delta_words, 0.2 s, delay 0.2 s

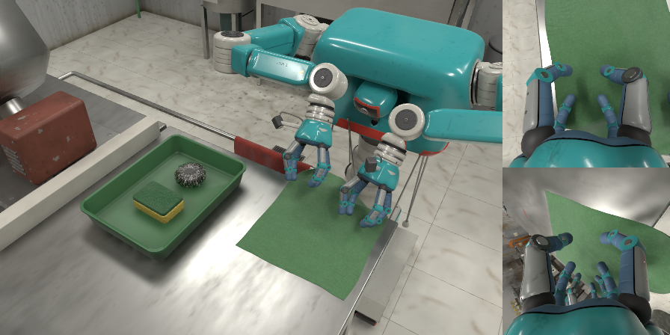R 111 612 672, -25 76 -59, 86 45 22, 56, tips 0 -34 123, 34 0 123, 0 35 123, -34 0 123. L 219 645 593, -44 76 -49, -88 -47 7, 56, tips 0 35 123, 35 0 124, 0 -34 123, -35 0 123. Camera 672, 0 65 76, 100 0 0

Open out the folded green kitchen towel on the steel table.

R left 1 down 16 near 3 tipaway 0 open 1t500500500i500500500m500500500r500500500 L right 1 down 6 tipaway 0 open 9t500499500i500500500m500491502r492500501
